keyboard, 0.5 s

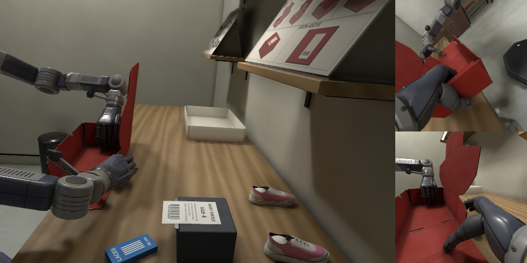R -223 357 671, -29 62 73, 60 -48 64, 96, tips 26 -14 122, 21 106 124, 4 106 125, -13 107 122, -28 105 102. L -317 363 909, 0 100 -6, 2 6 100, 31, tips 17 -15 126, 20 -64 121, 4 -57 125, -12 -56 121, -28 -76 110. Base. Camera 1193, 3 30 95, 100 -9 0

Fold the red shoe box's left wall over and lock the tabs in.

R> thumb 0 1 1 L> x25 thumb 0 -24 -9 index 0 7 1 middle 0 3 0 B 0 0 0.1
